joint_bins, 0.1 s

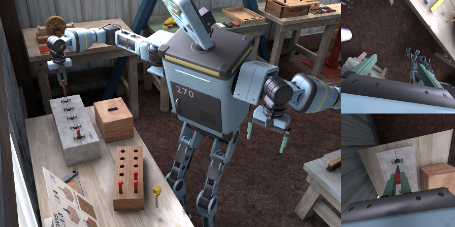R joints 100 100 -80 90 -88 93 -72, 307 -663 232, 0 2 -100, -88 47 1, 14. L joints 33 101 10 128 -65 103 -139, 290 405 362, 0 0 -100, 0 -100 0, 110. Torso joints 473. Base. Camera 1240 649 1095, -68 -47 -56, -58 81 3

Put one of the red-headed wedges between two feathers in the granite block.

128 128 128 127 128 127 127 0 128 128 128 128 128 128 128 255 128 128 128 128
